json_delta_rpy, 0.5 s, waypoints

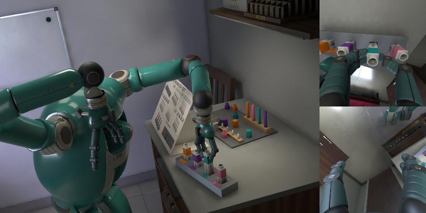R 307 -314 346, 0 0 -100, 0 100 0, 126, tips 0 -75 146, 12 74 147, -12 74 147. L 480 76 116, -1 0 -100, 80 -59 -1, 21, tips 0 19 145, 12 -19 146, -12 -19 146. Base. Camera 861 -1082 832, -40 84 -37, 92 37 -14

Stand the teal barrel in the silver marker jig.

{"left": {"position": {"x": 0.1, "y": 0.1, "z": -26.9}, "grip": 0.05, "thumb": {"thumb_x": 0.0, "thumb_y": -11.7, "thumb_z": -4.1}, "index": {"index_x": 0.0, "index_y": 8.0, "index_z": -3.0}, "middle": {"middle_x": 0.0, "middle_y": 9.1, "middle_z": -3.0}}, "base": {"forward": -0.1, "left": 0.1, "turn_left": 0.0}}
